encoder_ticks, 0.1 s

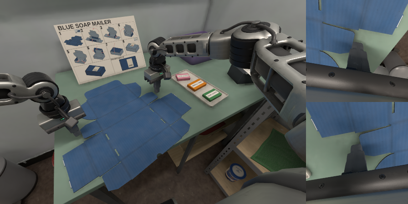R joints 91 28 -109 64 -81 74 -165, 563 -211 42, 0 0 -100, -31 95 -1, 0. L joints 104 32 -124 100 -82 63 -99, 442 150 41, 0 0 -100, -32 95 0, 0. Torso joints 396. Base. Head -20 46. Camera 116 -28 450, 66 -24 -72, -34 -94 0
3085,2371,803,2773,1129,2886,176,0,3227,2416,642,3185,1114,2761,919,0,396,0,0,2048,1820,2568

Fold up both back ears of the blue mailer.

3053,2365,801,2749,1120,2860,164,0,3194,2414,630,3173,1086,2734,922,0,396,0,0,2048,1821,2568
